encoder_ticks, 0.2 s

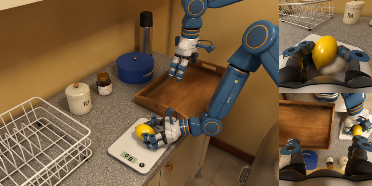R joints -23 38 7 81 -23 72 -52, 493 7 245, 0 0 -100, 0 100 0, 115, tips 0 -72 116, 15 70 117, -15 70 117. L joints -47 78 -42 124 56 -57 107, 517 197 52, 80 54 -25, 56 -83 0, 47, tips 0 36 115, 15 -31 117, -16 -36 117. Torso joints 247. Camera 175 683 655, 50 -64 -59, -79 -61 -1
1790,2485,2128,2972,1785,2868,1457,115,0,-72,116,15,70,117,-15,70,117,1508,2933,1574,3459,2682,1395,3270,47,0,36,115,15,-31,117,-16,-36,117,247

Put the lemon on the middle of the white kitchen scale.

1790,2485,2128,2973,1785,2868,1457,115,0,-72,116,15,70,117,-15,70,117,1511,2936,1575,3457,2681,1394,3272,32,0,26,112,11,-24,115,-10,-26,114,247
